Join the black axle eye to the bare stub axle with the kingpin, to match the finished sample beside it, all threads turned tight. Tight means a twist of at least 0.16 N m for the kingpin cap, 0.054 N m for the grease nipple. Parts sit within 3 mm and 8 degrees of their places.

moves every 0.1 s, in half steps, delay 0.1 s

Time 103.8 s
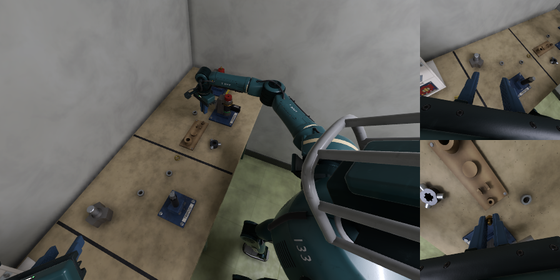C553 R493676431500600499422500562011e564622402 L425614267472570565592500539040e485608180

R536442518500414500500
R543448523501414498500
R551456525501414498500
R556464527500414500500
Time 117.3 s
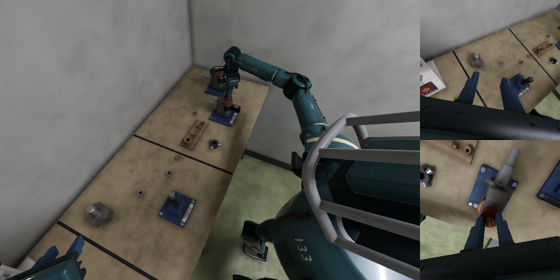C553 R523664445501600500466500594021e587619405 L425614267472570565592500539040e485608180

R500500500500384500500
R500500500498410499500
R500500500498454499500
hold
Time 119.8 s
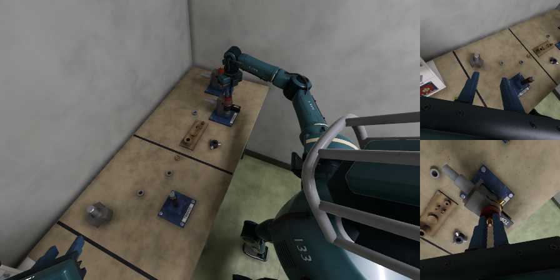C553 R523664445501600499594500533011e587620405 L425614267472570565592500539040e485608180

R498500499500616500500
R498500499500616500500
R498500499500616500500
R498500499500616500500
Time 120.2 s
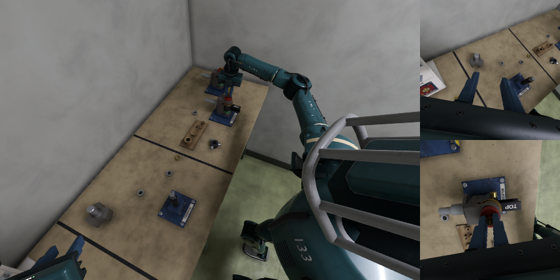C553 R524664445501600500587499451011e587620405 L425614267472570565592500539040e485608180

R498500499500616500500
R498500499500616500500e498496499
R498500499500590500500
R498500499500546500500
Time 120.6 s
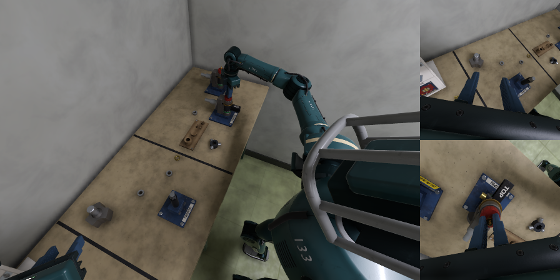C553 R524664445501600500524500403011e587620405 L425614267472570565592500539040e485607180

hold
hold
hold
R497500501500498500510
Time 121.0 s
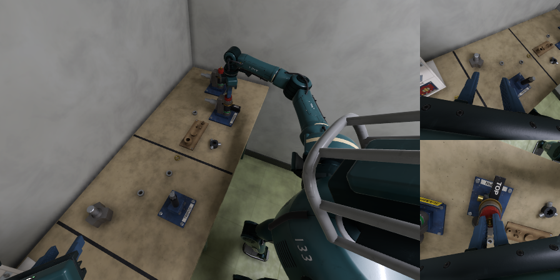C553 R524664445501600500512500401011e587620405 L425614267472570565592500539040e485607180

hold
hold
hold
R503500499500476500500
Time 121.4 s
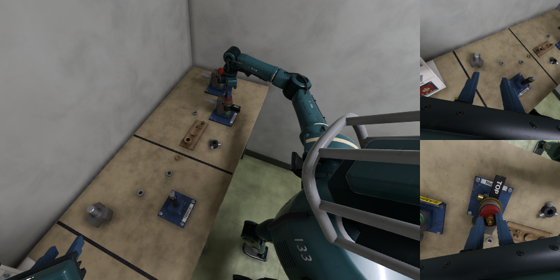C553 R523664445501600500513500401021e587620405 L425614267472570565592500539040e485607180

R501500498500434500500
R500500500500402500500
R500500500500390500500
R500500500500388500500
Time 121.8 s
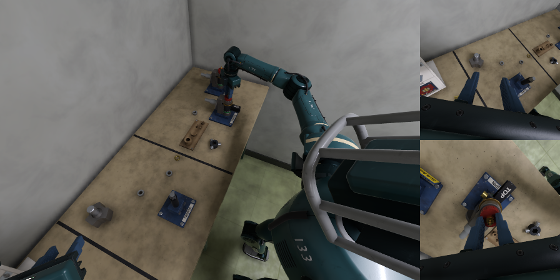C553 R523664445501600500559500419021e587620405 L425614267472570565592500539040e485607180

R500500500500388500500
R500500500500388500500
R500500500500390500500
R500500500500390500500e500492500 Le499500502
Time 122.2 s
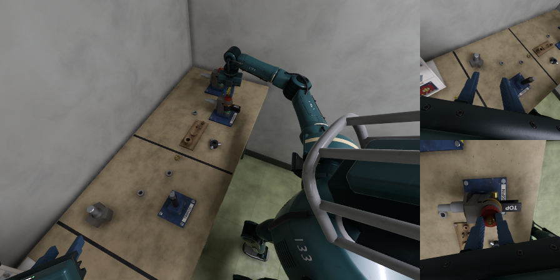C553 R523664445500600500599500488021e587620405 L425614267472570565592500539040e485607180

R500500500500390500500
R500500500500388500500
R500500500500388500500
R499500502500388500500
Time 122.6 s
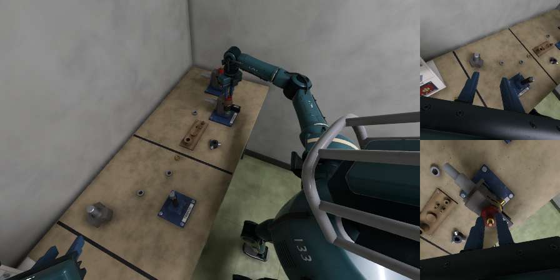C553 R523664445501600500571500570021e587619405 L425614267472570565592500539040e485607180

R500500500500388500500
R500500500500390500500
R502500501500390500500
R500500500500390500500
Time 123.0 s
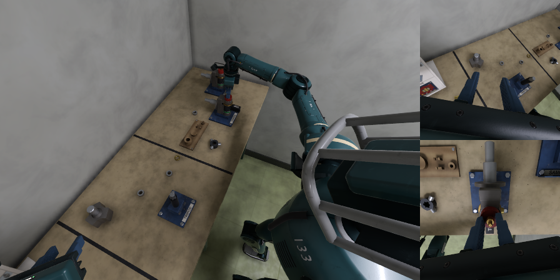C553 R523664445501600500499500600021e587620405 L425614267472570565592500539040e485607180

R500500500500388500500
R500500500500388500500
R500500500500388500500
R500500500500390500500e501494498
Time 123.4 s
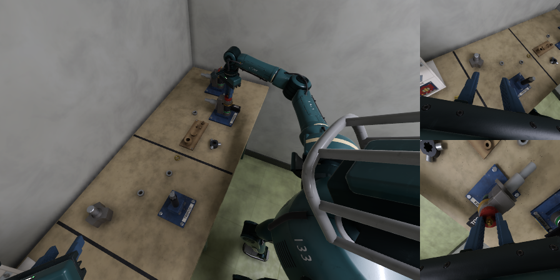C553 R523664445501600500434501575021e587620405 L425614267472570565592500539040e485607180

R500500500500390500500
R500500500500388500500
R500502500500388500500
R500500500500390500500
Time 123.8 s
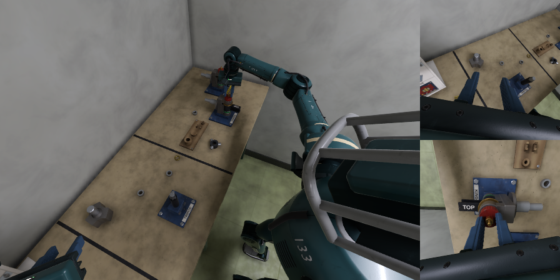C553 R523664445501600500400501495021e587619405 L425614267472570565592500539040e485607180

R500500500500390500500
R500500500500412500500
R500500500500454500500
hold
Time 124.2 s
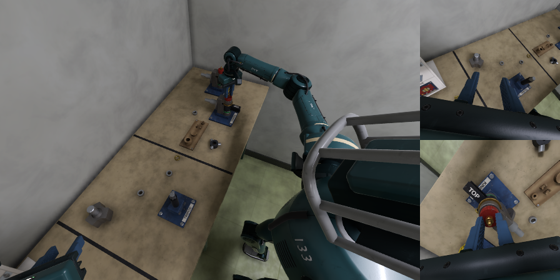C553 R523664445500600500420500439021e587620405 L425614267472570565592500539040e485607180

hold
R500500500500502500478
hold
hold
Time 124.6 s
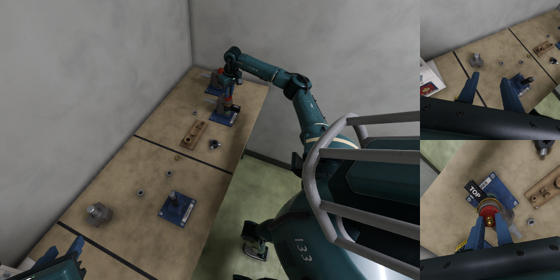C553 R523664445500600500420500440012e587620405 L425614267472570565592500539040e485607180

hold
hold
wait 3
R500500500500544500500
R500500500500588500500
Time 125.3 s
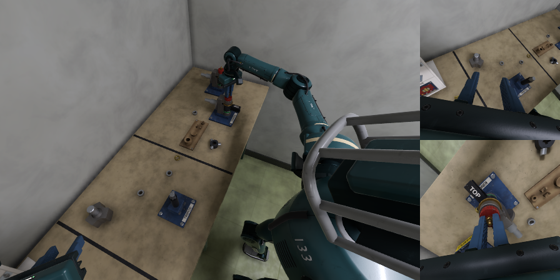C553 R523664445500600500414500449011e587620405 L425614267472570565592500539040e485607180

R500500500500606500500
R498500499500608500500e498494499 Le499500502
R498500499500608500500
R498500499500608500500
